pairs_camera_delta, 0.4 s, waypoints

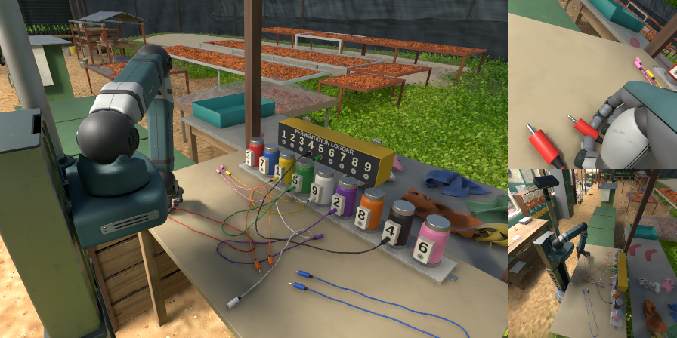R -311 157 1189, -17 85 49, 27 -44 86, 4, tips 18 32 107, 18 57 109, 7 43 74. Base. Camera 1540, 0 -89 -46

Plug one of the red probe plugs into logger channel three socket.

position x=+0 y=+0 z=+0 grip=-4 thumb thumb_x=+3 thumb_y=+21 thumb_z=-13 index index_x=+5 index_y=-20 index_z=-15 middle middle_x=+0 middle_y=+0 middle_z=-3
